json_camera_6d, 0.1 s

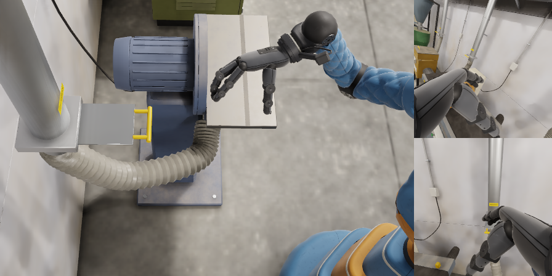R 76 -78 1079, -32 87 37, -94 -25 -22, 96, tips 17 -13 122, 29 106 123, 6 107 125, -18 107 121. L 391 351 796, -80 -16 57, 46 -77 43, 96, tips 17 13 122, 29 -106 124, 6 -107 125, -18 -107 121. Camera 2387, 5 -43 -90
{"right": {"position": [0.076, -0.078, 1.079], "rotation": [0.098, 0.420, -0.902, -0.942, -0.255, -0.220], "gripper": 0.096, "thumb": [0.017, -0.013, 0.122], "index": [0.029, 0.106, 0.123], "middle": [0.006, 0.107, 0.125], "ring": [-0.018, 0.107, 0.121]}, "left": {"position": [0.391, 0.351, 0.796], "rotation": [-0.374, -0.614, -0.695, 0.464, -0.773, 0.432], "gripper": 0.096, "thumb": [0.017, 0.013, 0.122], "index": [0.029, -0.106, 0.124], "middle": [0.006, -0.107, 0.125], "ring": [-0.018, -0.107, 0.121]}}

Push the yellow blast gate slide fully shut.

{"right": {"position": [0.061, -0.072, 1.101], "rotation": [0.084, 0.546, -0.833, -0.930, -0.258, -0.263], "gripper": 0.096, "thumb": [0.017, -0.013, 0.122], "index": [0.029, 0.106, 0.124], "middle": [0.006, 0.107, 0.125], "ring": [-0.018, 0.107, 0.121]}, "left": {"position": [0.391, 0.351, 0.796], "rotation": [-0.373, -0.614, -0.696, 0.464, -0.773, 0.433], "gripper": 0.096, "thumb": [0.017, 0.013, 0.122], "index": [0.029, -0.106, 0.124], "middle": [0.006, -0.107, 0.125], "ring": [-0.018, -0.107, 0.121]}}
